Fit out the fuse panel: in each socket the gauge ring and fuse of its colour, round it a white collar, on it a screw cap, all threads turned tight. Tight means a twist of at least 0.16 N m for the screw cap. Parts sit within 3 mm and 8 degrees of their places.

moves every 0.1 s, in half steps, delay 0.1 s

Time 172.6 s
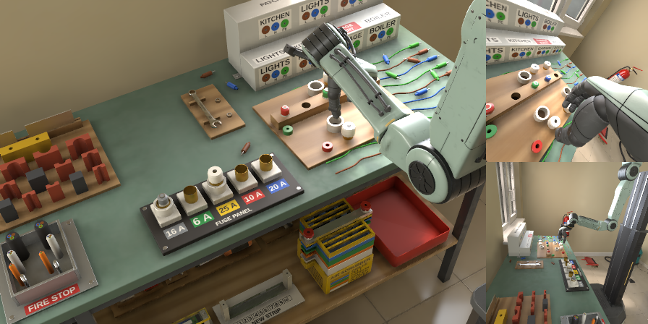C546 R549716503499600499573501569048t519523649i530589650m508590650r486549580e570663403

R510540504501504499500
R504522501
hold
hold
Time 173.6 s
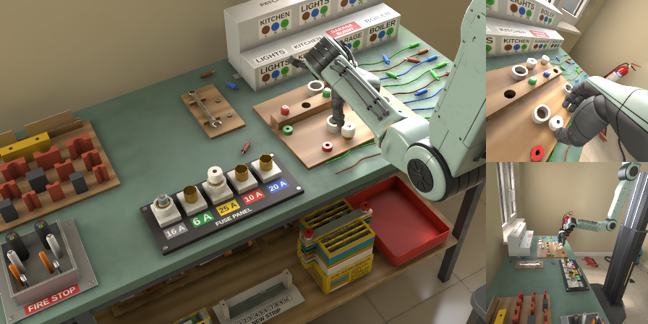C546 R550723504500600500574500567044t520525649i530588650m508588650r486549580e569663403

R499530499t500501500m501498500r501500500
R499534499t500502500i500499500m500499500
R500532500t500499500i500499500r500500501
R500524500t500499500m500499500
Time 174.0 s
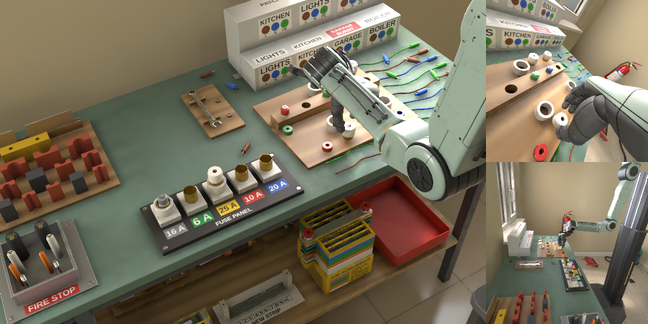C546 R550729503500600500574500568039t520528649i530586650m508586649r487549580e569663404

R500514500
hold
hold
hold
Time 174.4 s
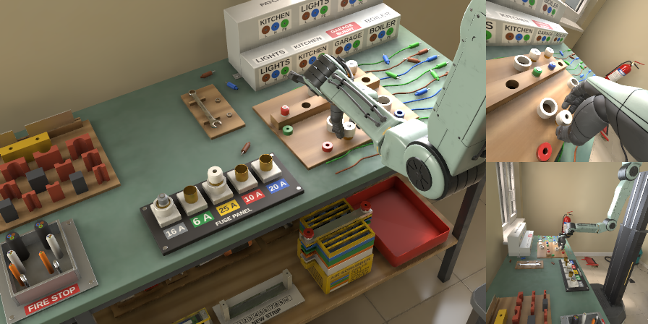C546 R550732503500600500574500568039t519527648i530585650m508585649r487549579e569663404

Rt500503500i500497500m500497500
Rt500504500i500496500m500496500
Rt500504500i500496500m500496500
Rt500504500i500496500m500496500
Rt500504500i500496500m500496500
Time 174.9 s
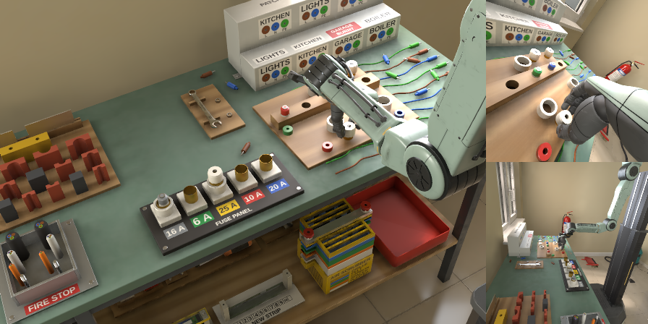C546 R550732503500600500574500568031t520531648i530581650m508581649r487549579e569663404

Rt500504500i500496500m500496500
Rt500501500i501500500m500501500
Rt500506498i500498499m500498499r500500499
Rt501512497i499495499m500495498r500500496
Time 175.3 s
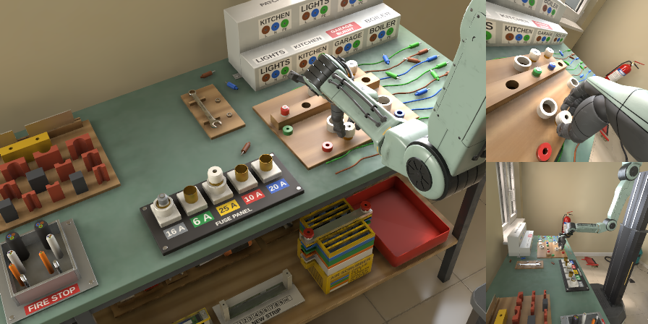C546 R550732503500600500574500568029t520532649i531579650m508580650r487549579e569663404

Rt501515496i499493498m500493497
R500496500i499493498r500500496
R500488500i499492498m499493498r500500497
R500474500t502514497r500500497
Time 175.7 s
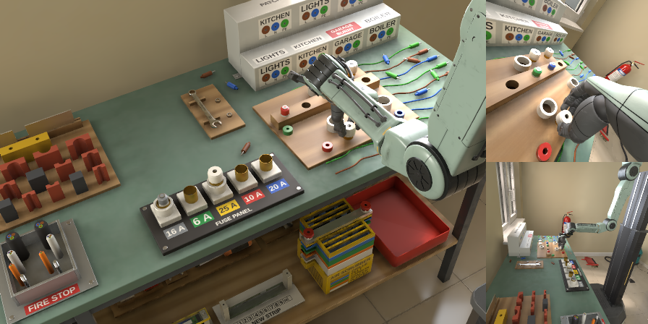C546 R550731503500600500574500568025t519534648i531578650m508579649r487549575e569663404

R501460499r500501497
R500460500r500501497
R500470500
R500482500r500501497
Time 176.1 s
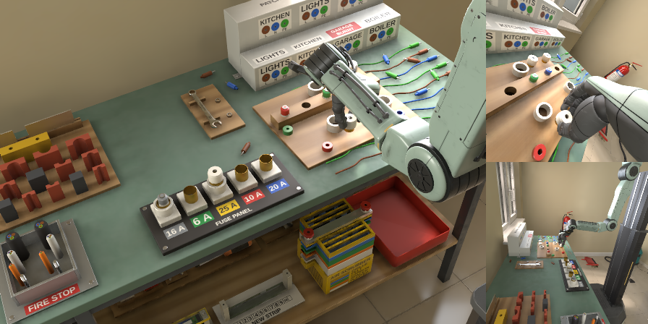C546 R550724503500600500574500568025t519534648i531578650m507578649r487550571e570663403

hold
hold
Rr500501499
hold
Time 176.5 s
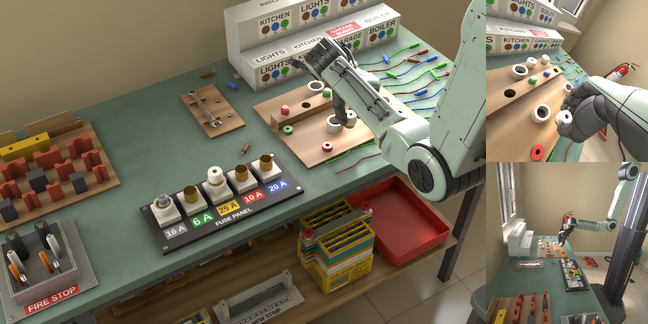C546 R550722503500600500574500568025t519534648i531578650m507578649r486551568e570663403

R500496500
R500488500
R496472499500496500500
R489452495500488500500
R477436489500478500500
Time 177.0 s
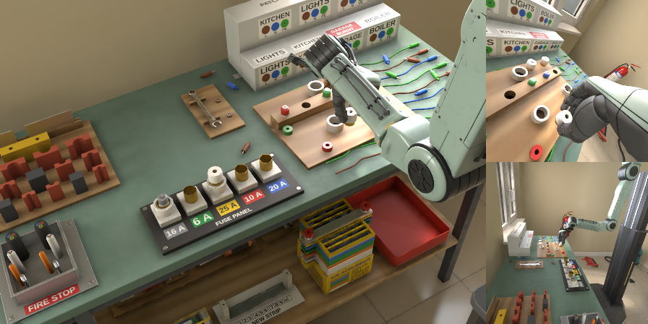C546 R549718503500600500572500569025t519534648i531578650m507578649r486551568e570663402

R467430483500468500500
R454438476500458500500
R444458472500448500500
R440478471499442501500
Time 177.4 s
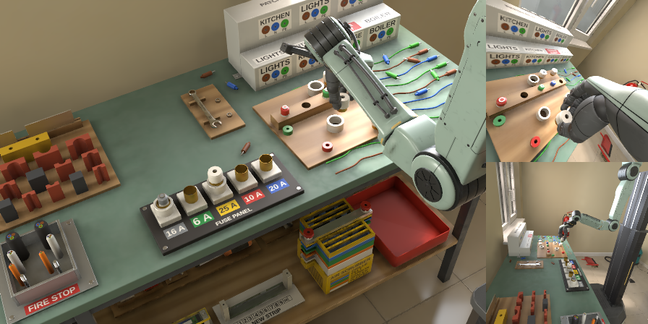C546 R541704499500600500550500586025t519534648i531578650m507578649r486551568e573663396

R438494470499440501500
R437500468499440501500
R435500470500438503500
R435502470500438503500
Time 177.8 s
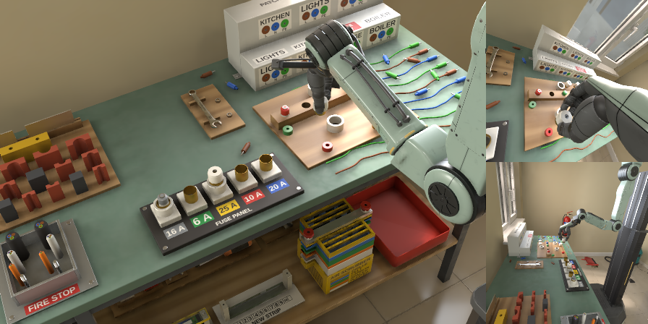C546 R527702492501600500507500600025t519534648i531578650m507578649r486551568e576664391

R437502468499440501500
R437502468499440501500
R435502470500438503500
R434502468500438503500
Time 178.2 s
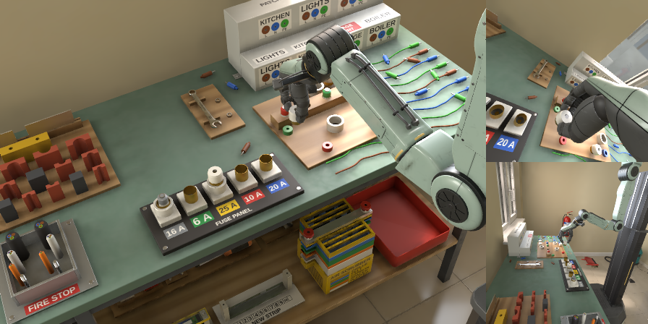C546 R513702484501600500461500592025t519534648i531578650m507578649r486551568e577663390

R435502467499440501500
R437500468499440501500
R435500470499438501500
R435502470497438503500
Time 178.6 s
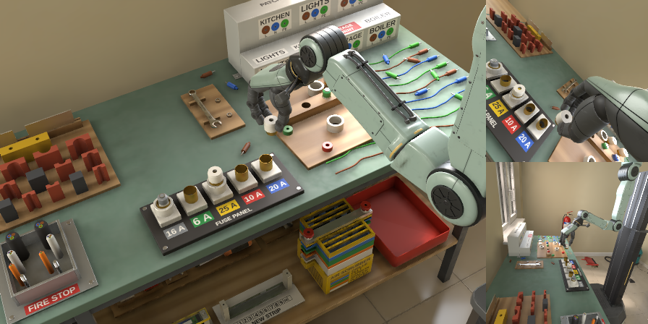C546 R499702477501600501424500565025t519534648i531578650m507578649r486551568e574664394

R435502470497440503500
R435500470499440501500
R435500470499438501500
R435500470497438500500
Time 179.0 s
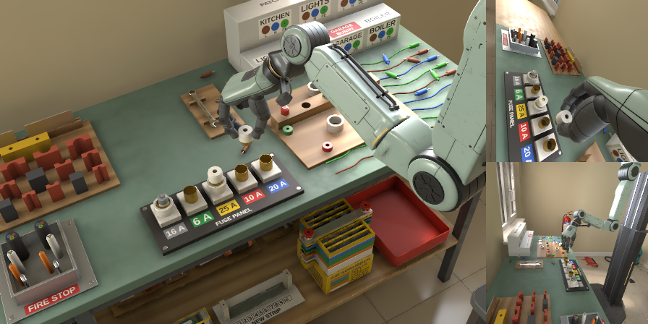C546 R485702470500600501403500523025t519534648i531578650m507578649r486551568e567663403

R435500470497440500500
R435500470497440500500
R435502470497440500500
R435500470499440501500
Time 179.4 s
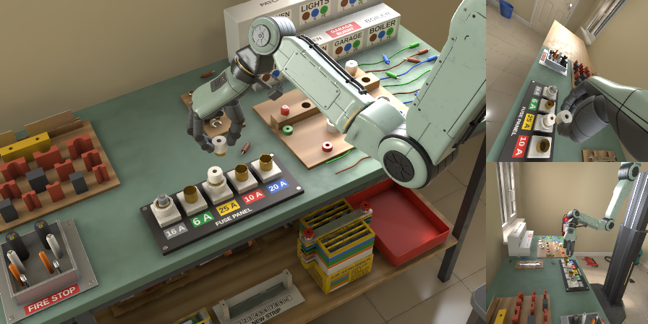C546 R471702463501600501403501477025t519534648i531578650m507578649r486551568e555659414

R437500468499440501500
R437500468497438500500
R435498470497438500500
R435498470499442501500
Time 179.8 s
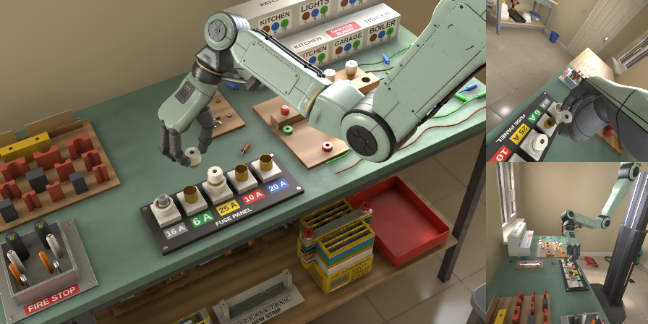C546 R457702455500600501424501435025t519534648i531578650m507578649r486551568e539652424

R440500471499446501500
R450504475500452500500
R460512482500462500500
R474528487499474501500
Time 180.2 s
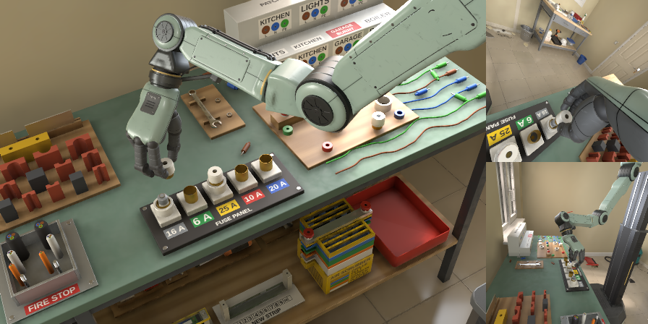C546 R445703449500600500456500410025t519534648i531578650m507578649r486551568e522641429

R486544492499484501500
R493546496
R499530499
R500512500
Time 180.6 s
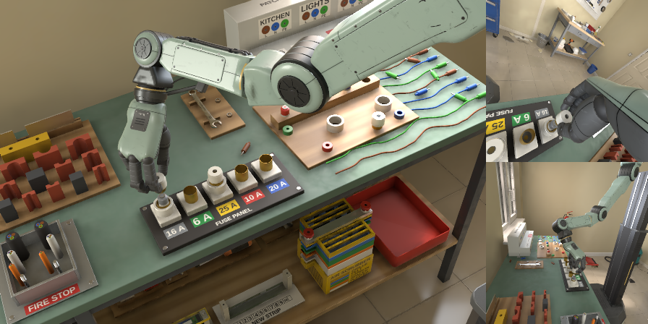C546 R442712447500600499465499406025t519534648i531578650m507578649r486551568e517636431

R500504500
hold
hold
hold
hold
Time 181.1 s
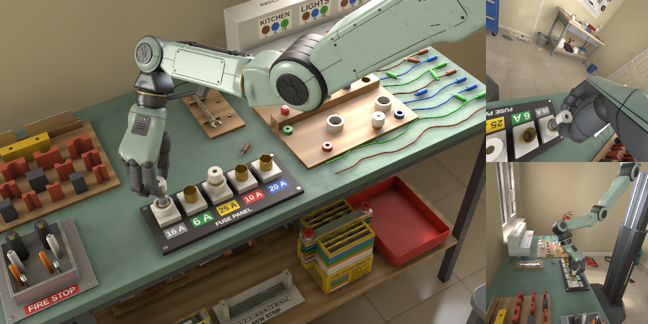C546 R442713447500600500465500406025t519534648i531578650m507578649r486551568e517636431

R503504500t503514497i498492498m501493498
R503510500
R501516501
R500520503
R501526501
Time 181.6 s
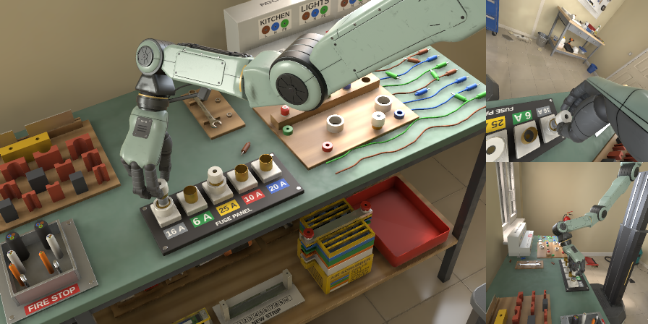C546 R442716447500600500465500406025t521534649i530578650m509578650r486551568e516635432

R500524500
R500516500
R500510500500502500500
R501506499500516500500
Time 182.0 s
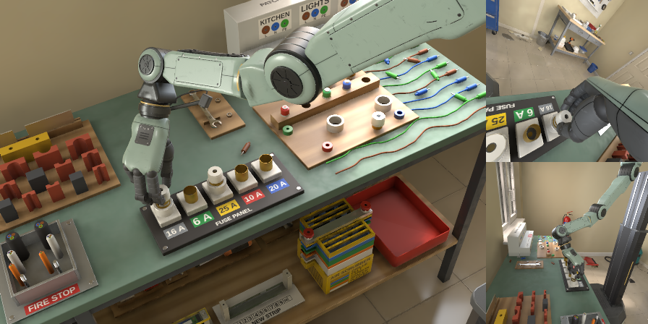C546 R442720447500600500464499407025t520534649i530578650m509578650r486551568e515633433

R503504500500532500500
R503502500500546500500
R501504499501556499500
R501504499500558500500
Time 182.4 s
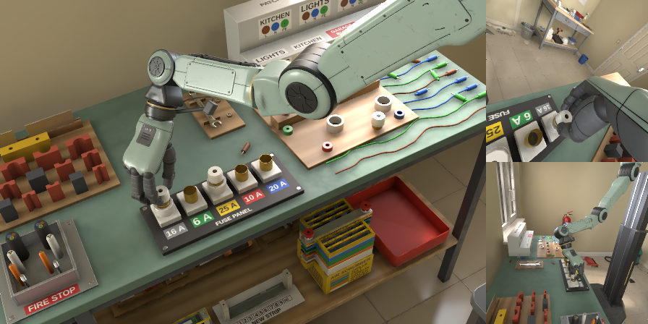C546 R442720447500600500441500419025t520534649i530578650m509578650r486551568e526644427

R501504499500562500500
R501504499500568500500
R501504499501572501500
R501504499501568501500
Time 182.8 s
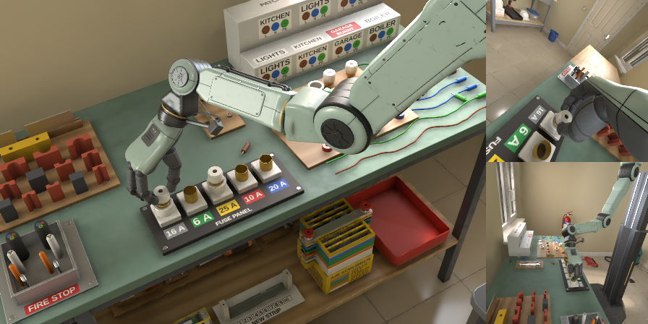C546 R442720447500600499410500457025t520534649i530578650m509578650r486551568e539654416

R501502499500564500500
R501504499500560500500
R501504499501558501500
R501502499501556501500
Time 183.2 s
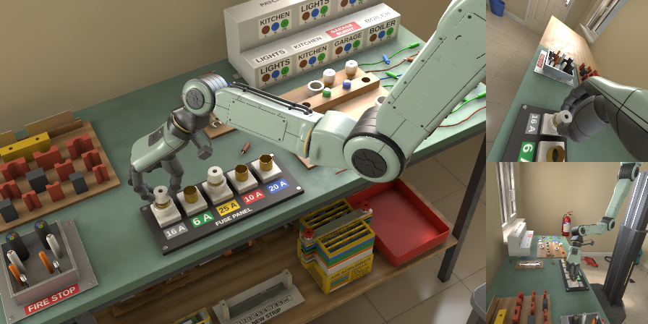C546 R442720447500600499400500503025t520534649i530578650m509578650r486551568e547659408

R500502497501554499500
R499504499501554499500
R500502500500552500500
R501502499500552500500
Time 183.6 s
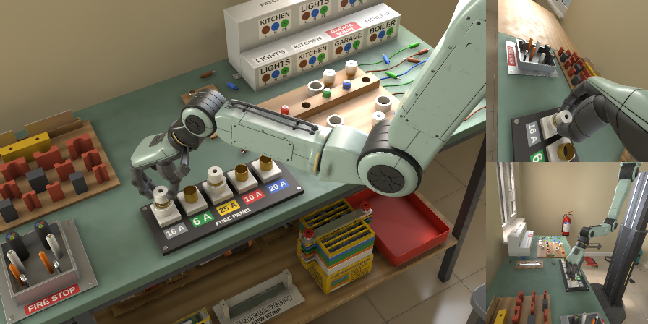C546 R442721447500600500410500543025t520533649i530578650m509578650r486551568e550660403

R500504500501552499500
R500502500501554499500
R501502499500556500500t501515496m499494498
R499502499500556500500
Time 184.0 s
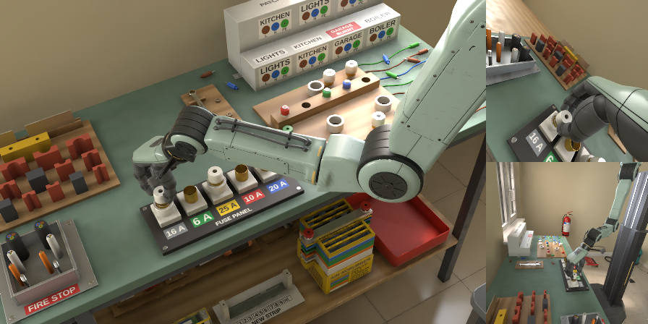C546 R442721447500600499434500575025t520533649i530578650m509578650r486551568e547659401

R499502499501558499500
R500502500501562499500
R500502500501566499500
R500502500501572499500
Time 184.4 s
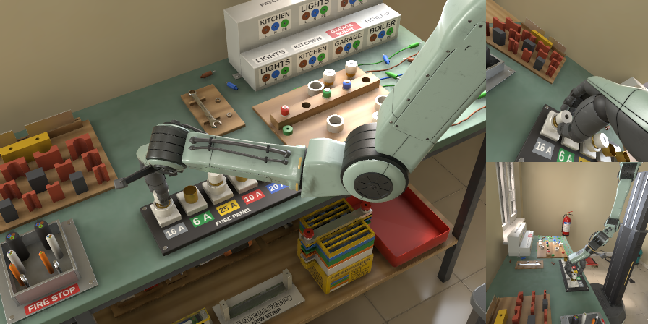C546 R442721447499600500474500597025t519534649i530578650m508578650r486551568e536656400

R500502500499576499500
R500502500499570499500
R500502500499562499500
R500502500500558500500
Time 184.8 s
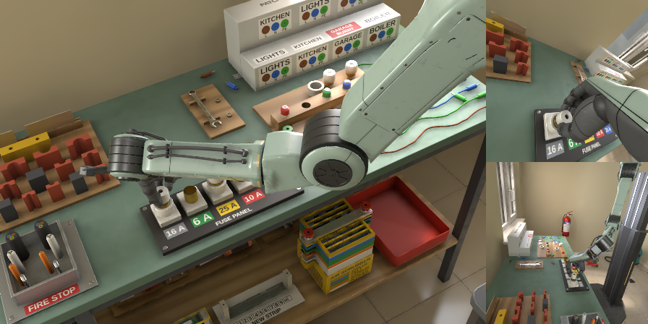C546 R442721447499600500528500596025t519534649i530578650m508578650r486551568e519646402

R500502500500554500500
R500500500499548499500
R500500500499538499500
R501500501499520499500
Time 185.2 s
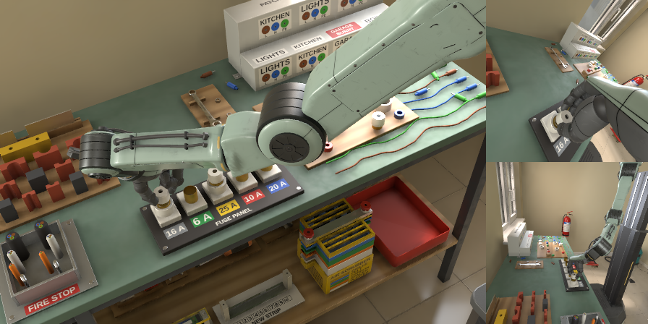C546 R442721447499600500562500578025t519534649i530578650m508578650r486551568e505635405

R501500501499506499500
hold
hold
Rt502510497i499495498m500496498
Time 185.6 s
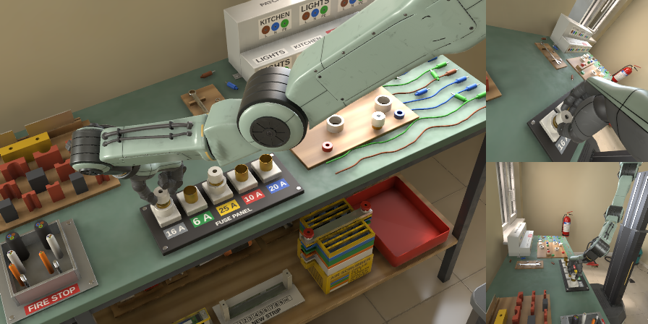C546 R442721447500600500567500574025t519534649i530578650m508578650r486551568e503633406

Rt501503500i500499500m500499500
Rt500499500i500501500m500501500
R500500500500498500500
R500502500500484500500i500501500m500501500
R500502500500466500500t500499500i500501500m500501500
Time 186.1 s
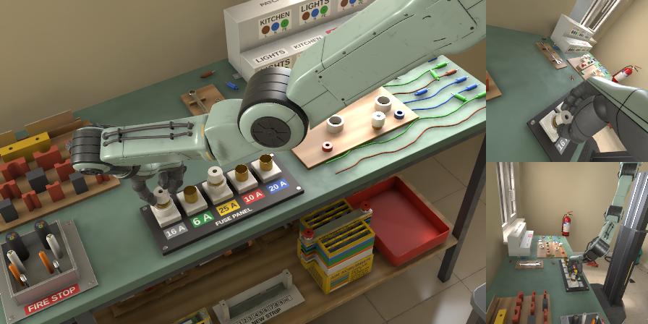C546 R442721447500600500563500578029t519531649i530579650m508579650r486551568e505635406

R501500499501452501500t500497500i500504500m500504500
R501498499501444501500t499497500i500503500m500504500
R503498500500440500500m500502500r500500501
R500500500500434500500t500499500r500498505
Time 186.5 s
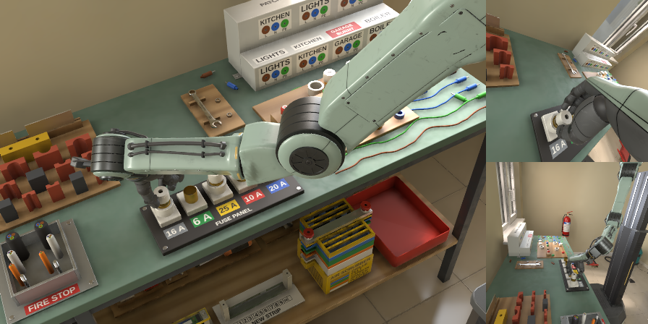C546 R442721447501600500527500596035t519528649i530583650m508583650r486551568e521647402

R500500500500428503500t501500500r500499506
R503500500500426503500r500499506
R503500500501428501500r500499506
R501500501501432501500t500501500r500499505
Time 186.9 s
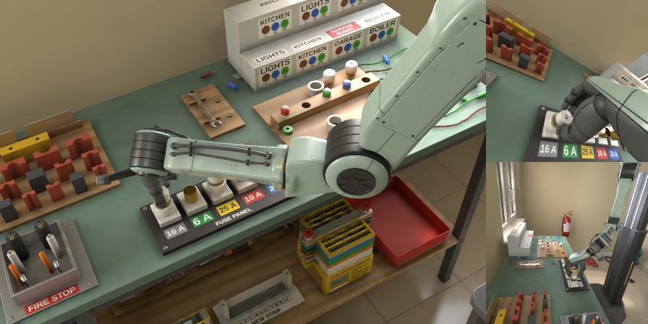C546 R442721447501600500472500596035t519528649i530583650m508583650r487549576e538656400

R500500500499436501500r500499504
R499500501499440501500
R499500501500444503500
R501500501500446503500
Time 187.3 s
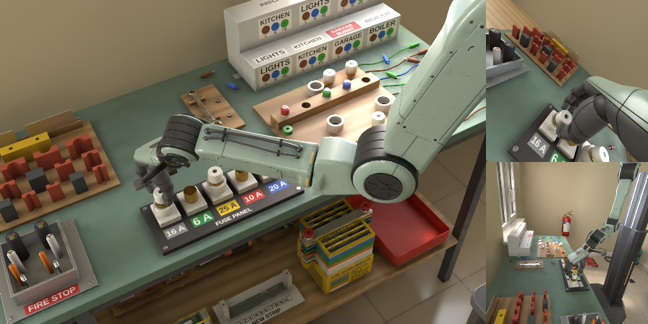C546 R442721447501600500432500573034t519529649i530583650m508583650r487548580e547659401

R500500500499448501500
R500500500499448501500
R499500501499448501500
R500500503499448501500
